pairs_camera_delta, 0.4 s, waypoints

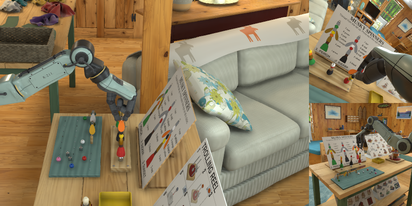R -110 44 1642, -5 88 48, 100 3 6, 0, tips 20 43 149, 22 69 150, 8 54 77, -13 51 69. Camera 1865, 5 -89 -45

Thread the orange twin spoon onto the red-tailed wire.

position x=-1 y=+26 z=+13 rotation rx=+0.0 ry=+0.2 rz=+0.0 grip=+1 thumb thumb_x=+1 thumb_y=+4 thumb_z=-2 index index_x=+1 index_y=-4 index_z=-2 middle middle_x=+0 middle_y=+0 middle_z=+0 ring ring_x=+0 ring_y=+1 ring_z=-1
